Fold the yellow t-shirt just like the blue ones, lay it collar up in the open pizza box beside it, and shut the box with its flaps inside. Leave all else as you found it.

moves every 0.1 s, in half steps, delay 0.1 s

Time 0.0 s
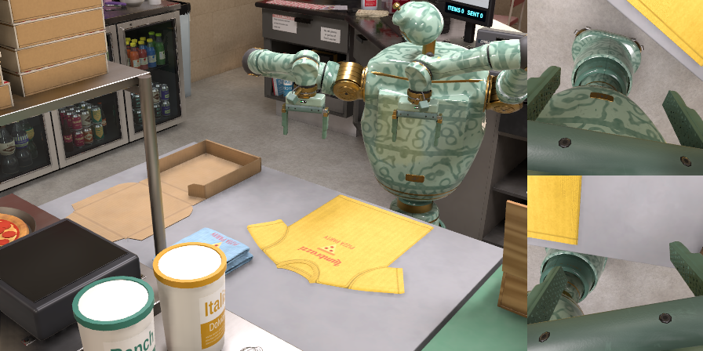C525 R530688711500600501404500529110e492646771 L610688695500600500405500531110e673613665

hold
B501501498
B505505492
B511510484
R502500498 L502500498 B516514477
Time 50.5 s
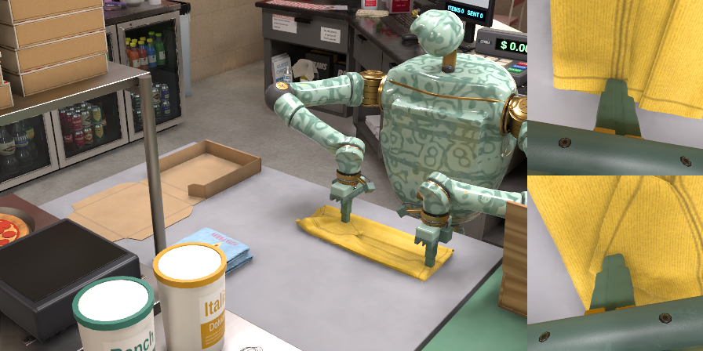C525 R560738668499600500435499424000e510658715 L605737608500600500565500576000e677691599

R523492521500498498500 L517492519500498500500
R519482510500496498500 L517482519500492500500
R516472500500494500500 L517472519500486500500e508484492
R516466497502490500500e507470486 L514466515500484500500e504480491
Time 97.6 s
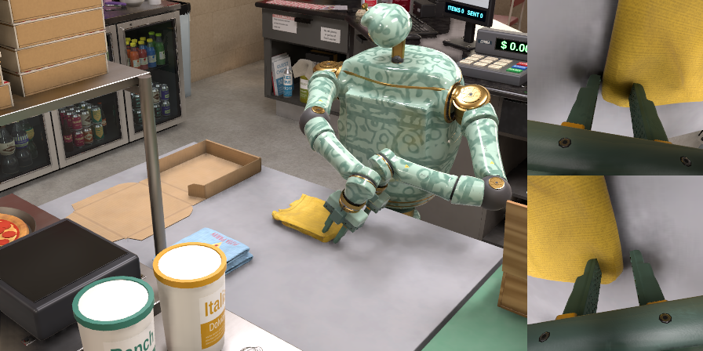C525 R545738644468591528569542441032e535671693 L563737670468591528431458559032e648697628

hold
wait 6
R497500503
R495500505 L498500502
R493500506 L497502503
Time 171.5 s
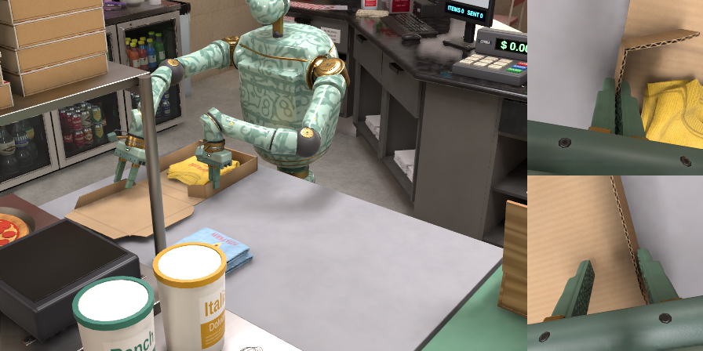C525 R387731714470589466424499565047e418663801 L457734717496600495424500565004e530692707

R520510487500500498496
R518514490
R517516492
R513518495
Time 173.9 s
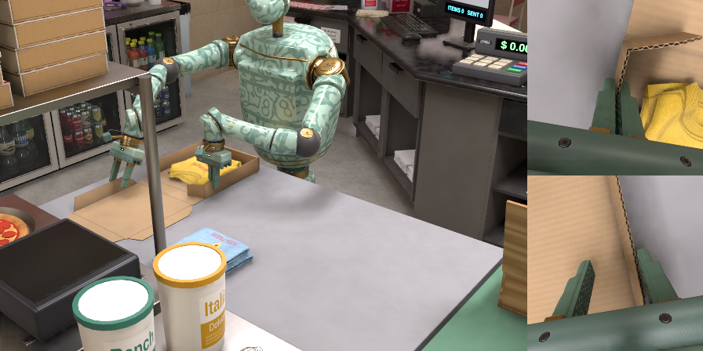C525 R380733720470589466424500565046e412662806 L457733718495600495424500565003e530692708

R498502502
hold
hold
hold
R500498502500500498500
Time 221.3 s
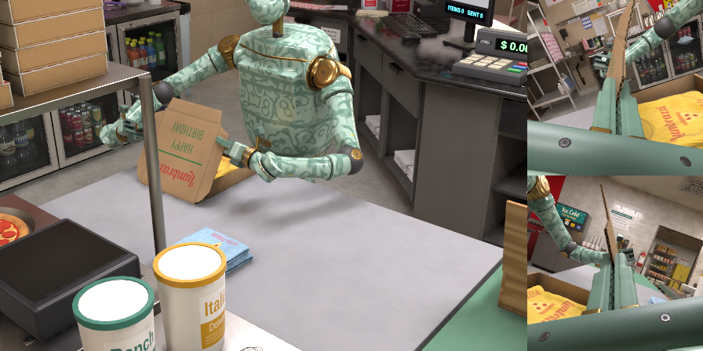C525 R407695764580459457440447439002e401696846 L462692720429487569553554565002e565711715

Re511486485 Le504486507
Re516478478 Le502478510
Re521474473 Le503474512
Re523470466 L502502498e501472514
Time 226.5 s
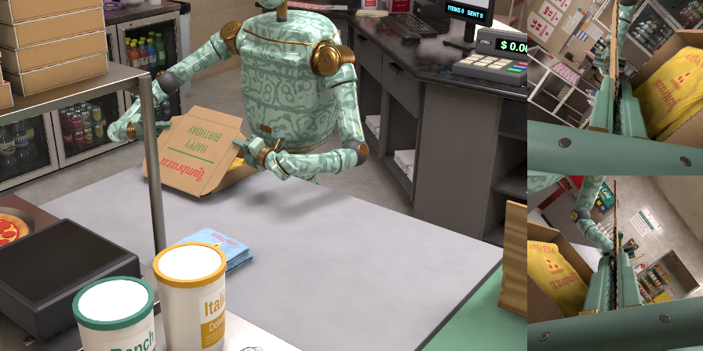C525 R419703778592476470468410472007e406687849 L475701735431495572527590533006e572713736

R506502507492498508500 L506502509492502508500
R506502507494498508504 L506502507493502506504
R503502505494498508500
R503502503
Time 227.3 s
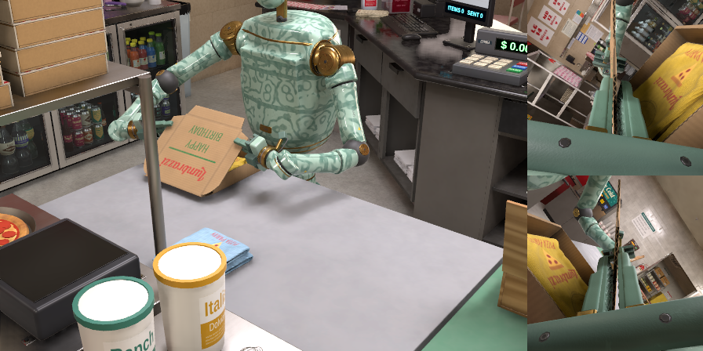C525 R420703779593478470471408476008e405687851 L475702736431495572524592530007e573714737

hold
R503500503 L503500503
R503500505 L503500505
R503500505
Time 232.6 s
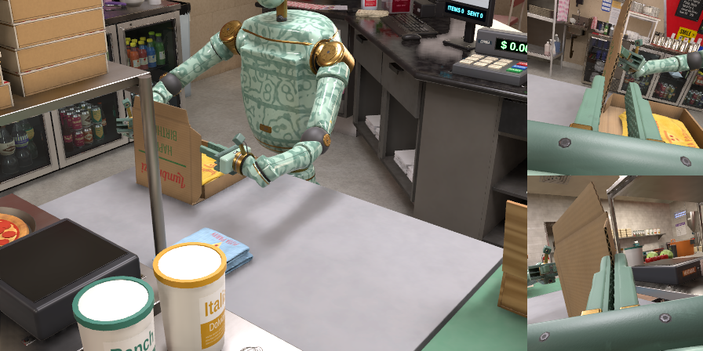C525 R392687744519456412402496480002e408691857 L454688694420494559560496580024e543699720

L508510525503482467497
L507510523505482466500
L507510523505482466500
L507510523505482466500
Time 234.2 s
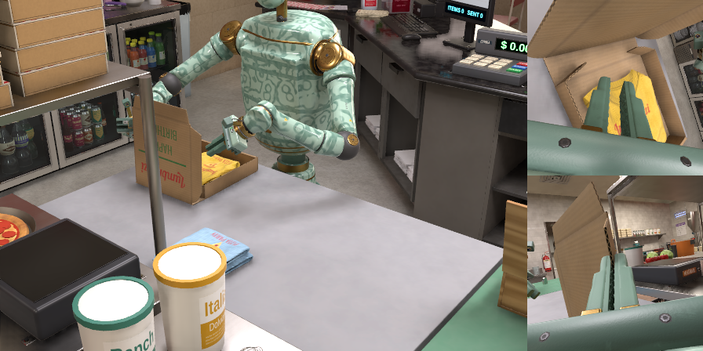C525 R392687744519456412402496480002e408691857 L453702716422561515476450583012e559700719

L471526533514472479497e451508509
L469530536514470479500
L465534536514470479500
L461538535512472479500
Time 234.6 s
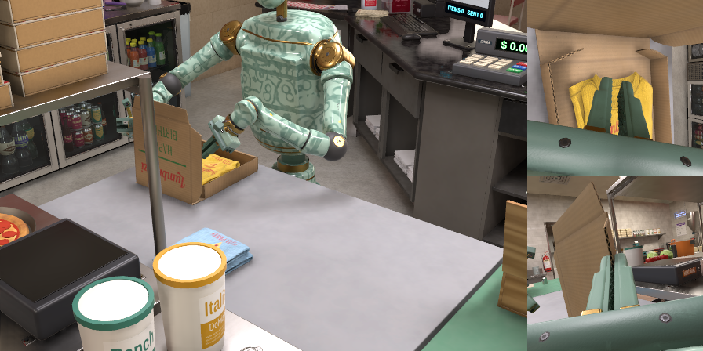C525 R392687744519456412402496481002e408691857 L446708723431572506451447570009e547701721

L458544532510474479500
L459548528502480481500
L461552525496486482497
R502496502 L464556520490492484500
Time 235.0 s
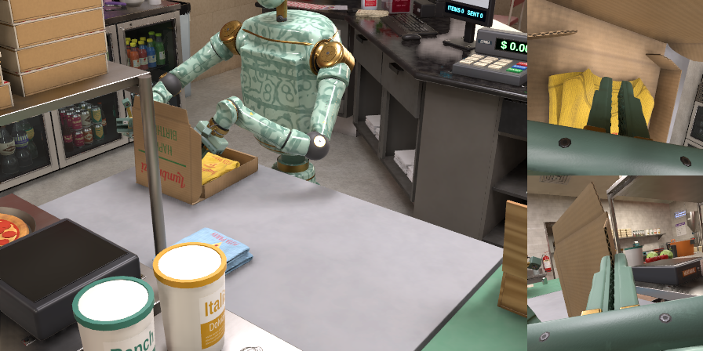C525 R392687744519456412402496481002e408691857 L437718729441581499433453558009e534702726

L465558518487494487500
L471552515481498490497
L476546512480502492500
L485532505483504496500
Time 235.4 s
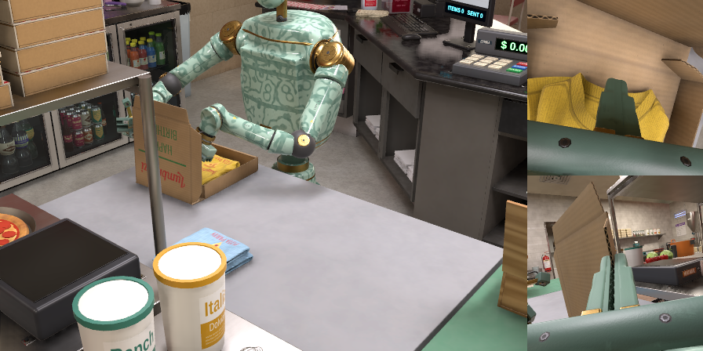C525 R392687744519456412402496481002e408691858 L429730733450586488427466560000e526703732

L493520504487504499500
L498508502
L500502502
hold
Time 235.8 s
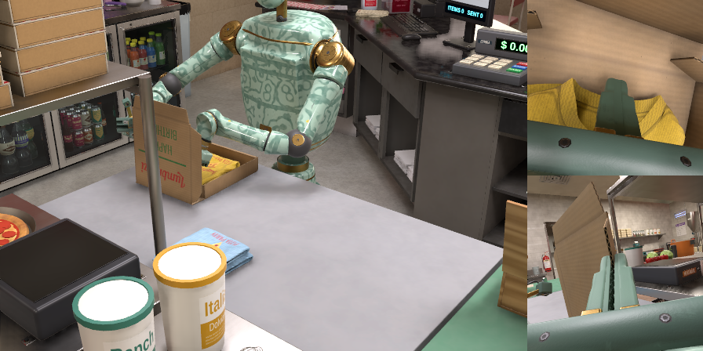C525 R392687744519456412402496481002e408691858 L427734733451585482428471563000e525703733

hold
L496500501
L492500502
L486502503
L482504504
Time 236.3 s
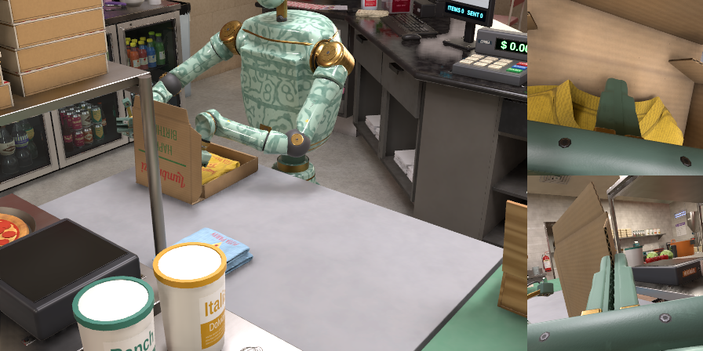C525 R392687744519456412402496481002e408691858 L426734734451585483428471563000e523703734

L480506504
L481510506
L485512505
L491514504
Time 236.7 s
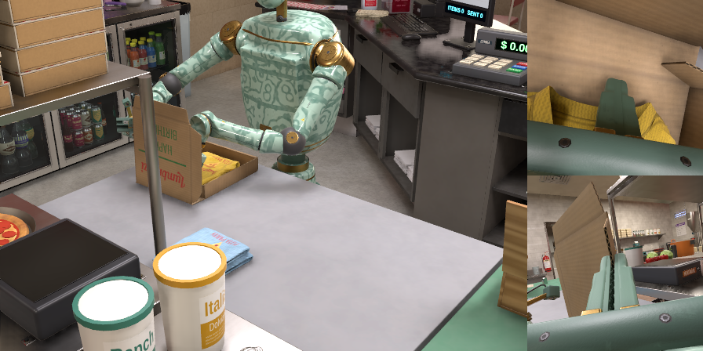C525 R392687744519456412402496481002e408691858 L422737734451585482428471563000e520702736

L495510503
L497510503
L498510502
hold
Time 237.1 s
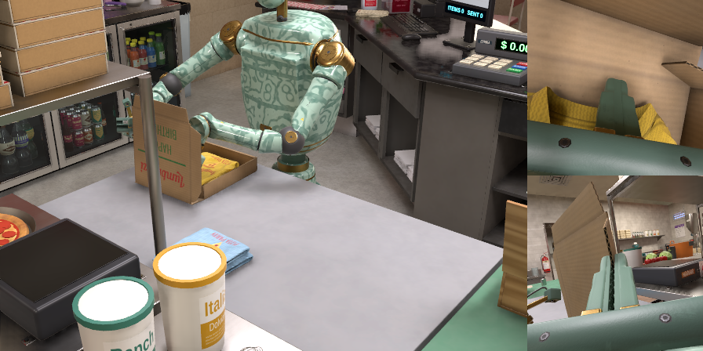C525 R392687745518455412402496481002e408692858 L421737734451585482428472563000e519702736

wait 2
R503496497
R503494497
R505492497
R506490499
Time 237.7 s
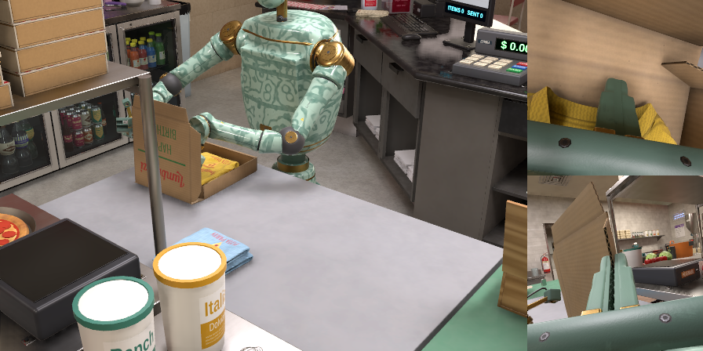C525 R392686745518456412402496481002e408692858 L421737734451585482428472563000e520702736

R506488499
R504488499
R502486500
R502486500 L498512502
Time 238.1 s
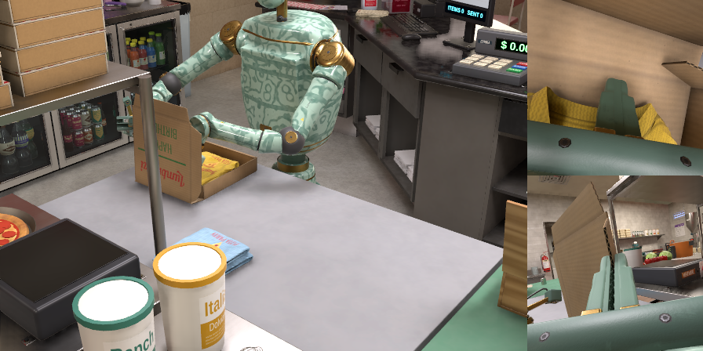C525 R392685745519456412402496481002e407691859 L421737735450585482428471563000e519702736

R502486500
hold
R502490500
hold
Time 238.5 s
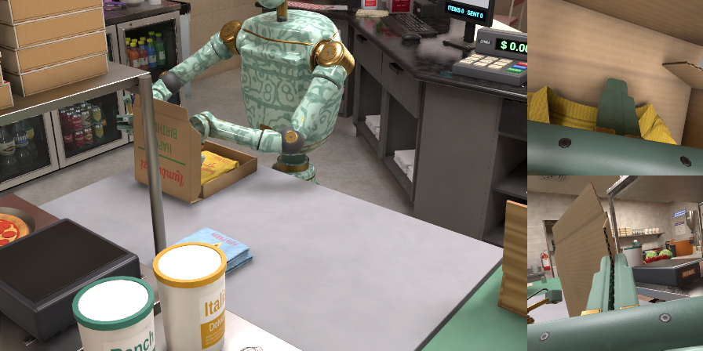C525 R393685745519457412402496481002e407690859 L421736735450585482428471564000e519702736

hold
hold
R500498500
R500504498 L502516498
R499510496 L503508493
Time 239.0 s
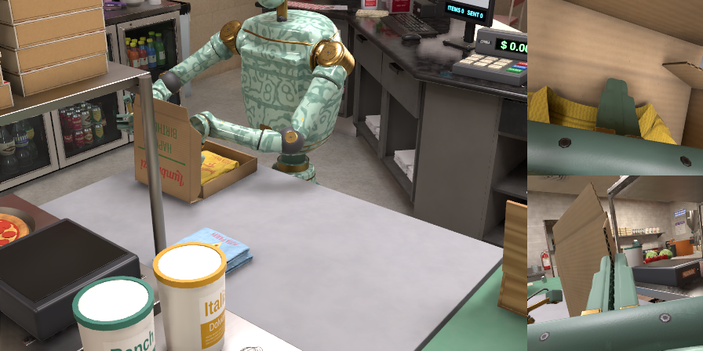C525 R392685745519457412402496481002e407691859 L421736735450585483428471563000e519702736

R501512496 L505500487497500497500
R502510498 L509488477497500495500
L512476471497498495500
L509476467497500495500
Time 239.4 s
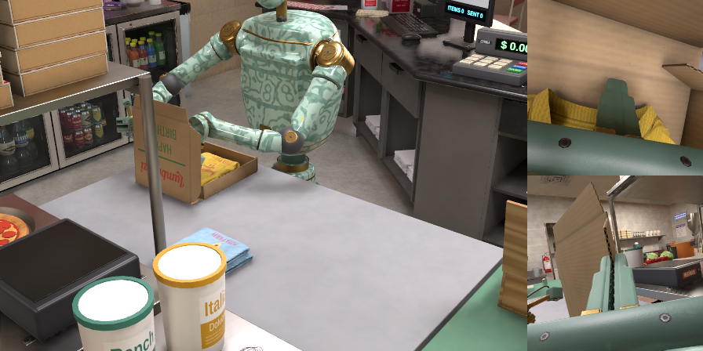C525 R392687744519456412402496481002e408692857 L422735732452586481428474564000e519701735

L504482464497500495500
L501486461497500495500
L501488461496500493500
L503490458498500492500
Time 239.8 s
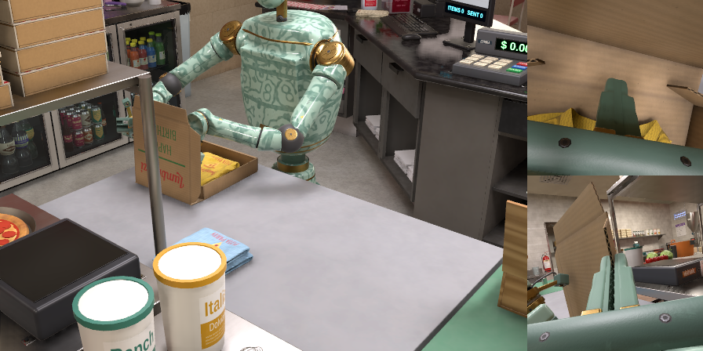C525 R392687744519456412402496481002e408692858 L423732724456587479426478564000e518697732

L503490460499500494500
L510492461497500495500
L516496462497500495500
L523498464
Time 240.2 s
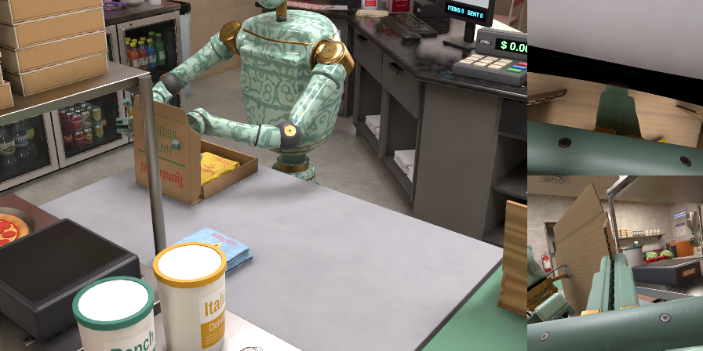C525 R392687744519456412402496481002e408692858 L424730715460589477426483565000e518694729

L528498467497500497500
L529500473
L525500482498500498500
L520500487
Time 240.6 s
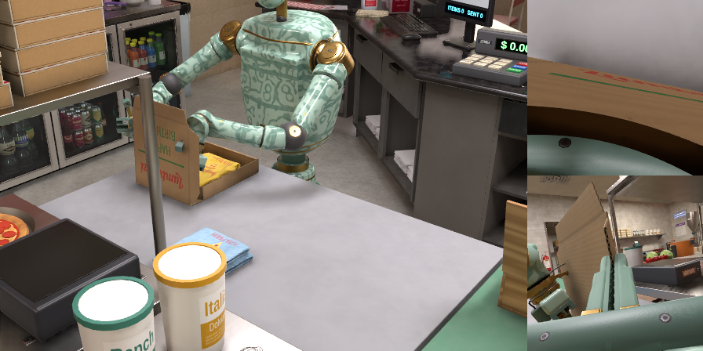C525 R392687744519456412402496481002e408692858 L429730708462589476425486565000e522695726

L513500493
hold
hold
hold
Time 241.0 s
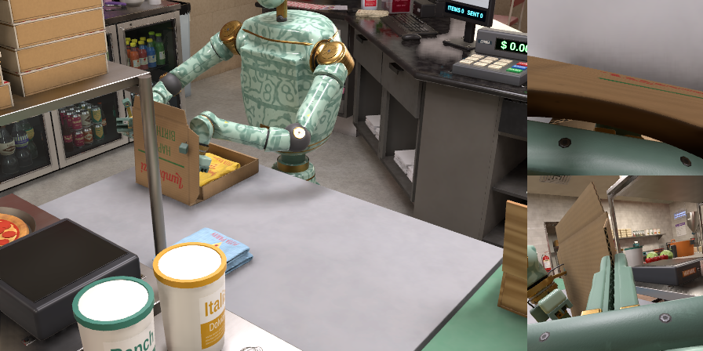C525 R392687744519456412402496481002e408691858 L432730707462589476425486565000e523695725

hold
L508502506
L515504513
L522504524
L523504532
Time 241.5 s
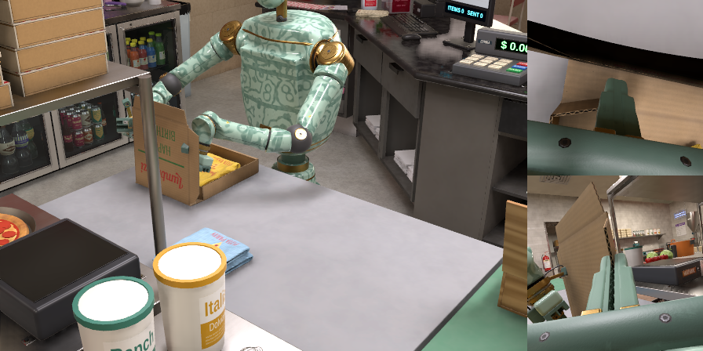C525 R392687744519456412402496481002e408691858 L434731710462589476425486565000e526697726

L520502526e516508498
L514502517
L506500509
L503500503
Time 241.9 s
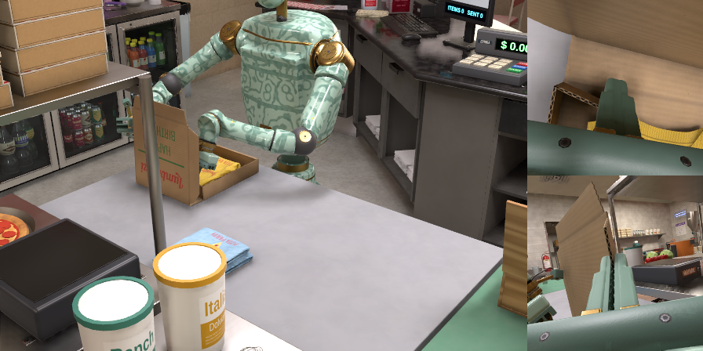C525 R392687744519456412402496481002e408691858 L437731714462589476425486565000e529698726

hold
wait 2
L505500503
L510500506
L516500509
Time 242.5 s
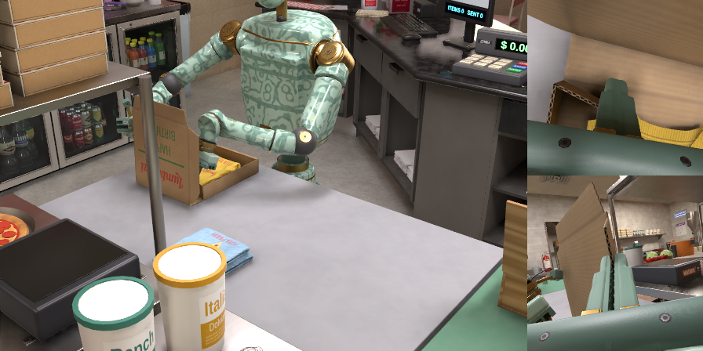C525 R392687744519456412402496481002e408691858 L438731714462589476425486565000e529699726

L521500510
L518500508
L513500505
hold
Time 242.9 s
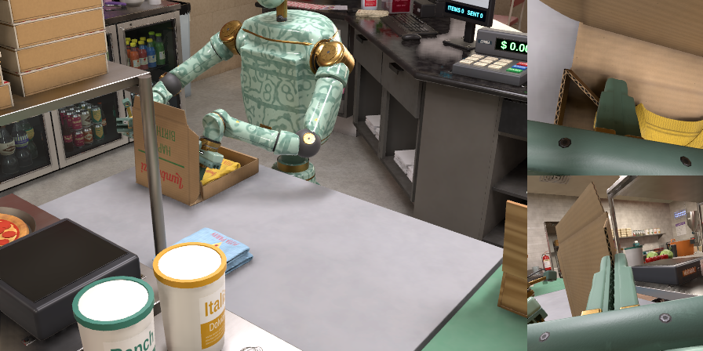C525 R392687744519456412402496480002e408691858 L441731716462589476425486565000e532700725

hold
hold
hold
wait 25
L491498498
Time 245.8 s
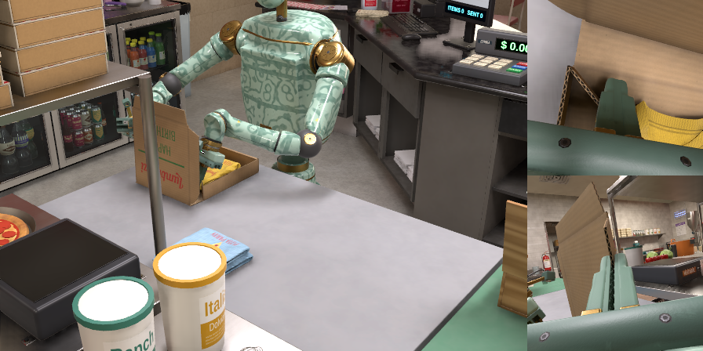C525 R392687744519456412402496481002e408691858 L442732716462589476425486565000e533700725

L480498492
L467498483
L462498476
L470496476
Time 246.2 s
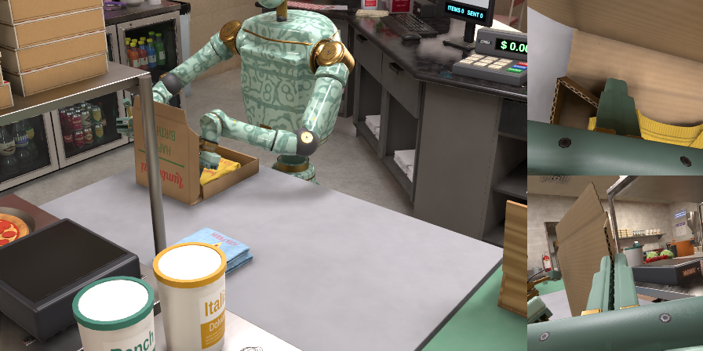C525 R392687744519456412402496480002e408691858 L436732713463590476425486565000e527698726

L482496484
L494496491
L499498496
hold
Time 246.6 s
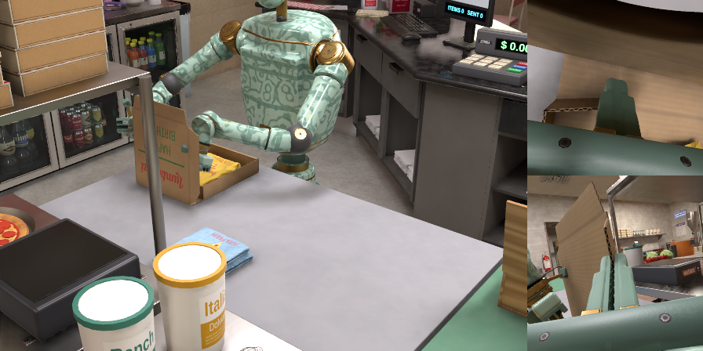C525 R392687744519456412402496481002e408691858 L433731710463590476425486565000e525696726

hold
L498498502498502498510
L495498503493502497522
L491498504489504496500
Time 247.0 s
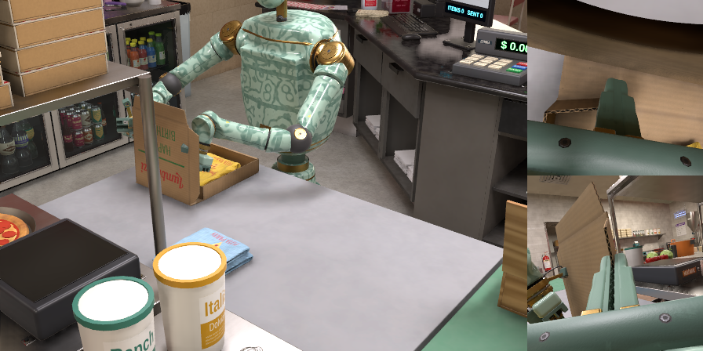C525 R392687744519456412402496481002e408691858 L432731710463589475426488566016e524696726

L487498507485506495517
L485498507481506496500
L483498508481508498517
L486500511482510500500
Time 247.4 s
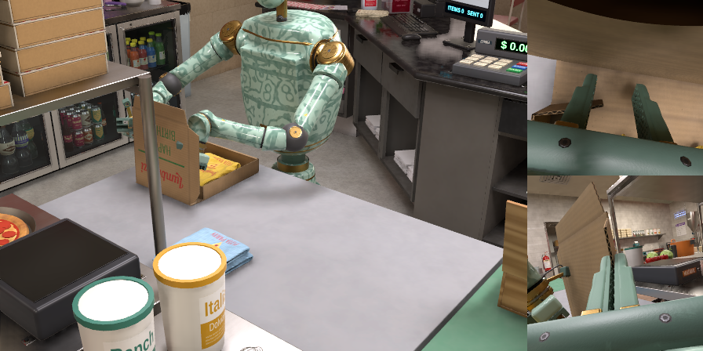C525 R392687744519456412402496481002e408691858 L429731711464587466428498569053e520695728

L489502515482510500504
L499506521488508501500
L505508523492504502500
L513512522496502501500
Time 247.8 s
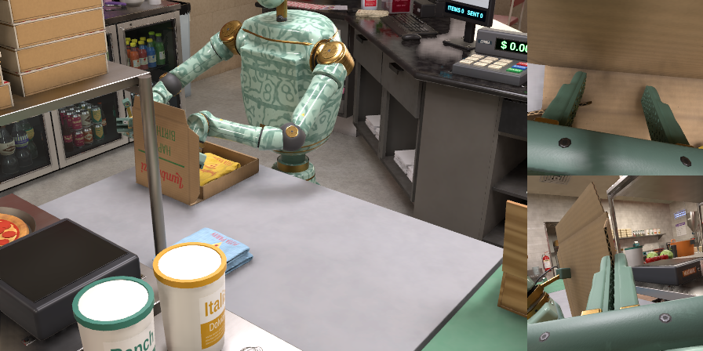C525 R392687744519456412402496481002e408691858 L428732715462583459433505574060e521697730

L518514518
L520518516
L519518512
L516518507
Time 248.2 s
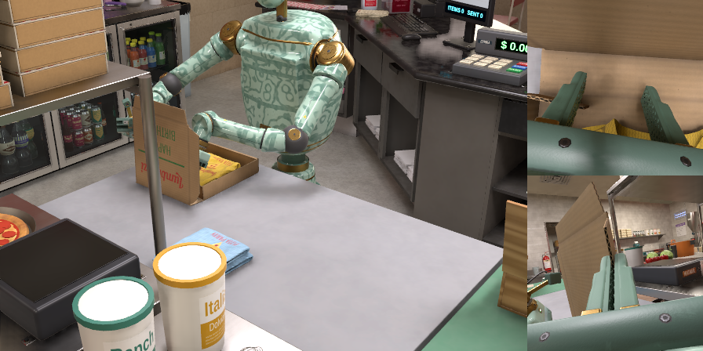C525 R392687745519456412402496481002e408691857 L431733719461582458433507574060e523699730

L511518504
R502500498502500500500 L506520501
L503522497
L502524498
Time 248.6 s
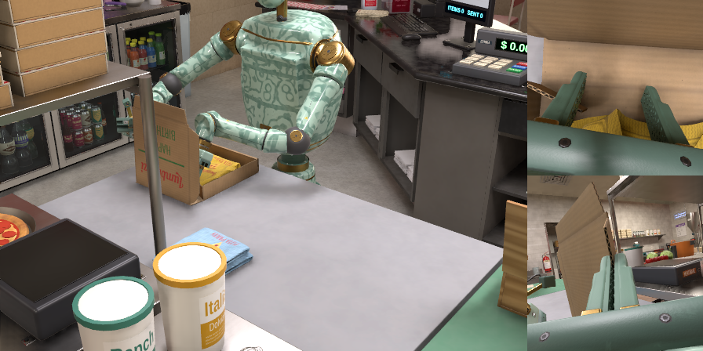C525 R392687745519456412402497481002e408692857 L432734720462582457433508574060e524700731

L502526498
hold
hold
hold
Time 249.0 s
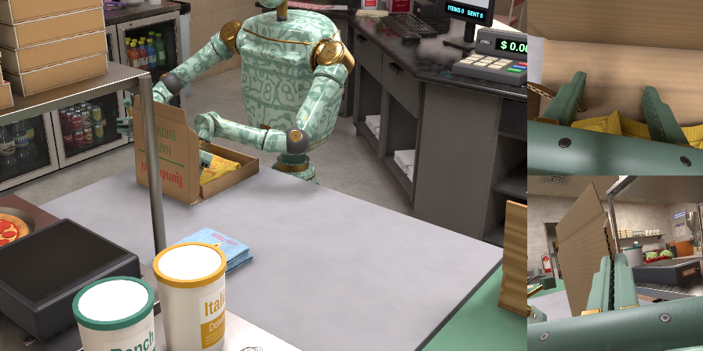C525 R392687745519456412402497481002e408692857 L432734720463582456433509574060e523700731

L500508498509500502500e504496491
L495496497510500500500
R502498498 L485490487512498497500
L475488479513498495500
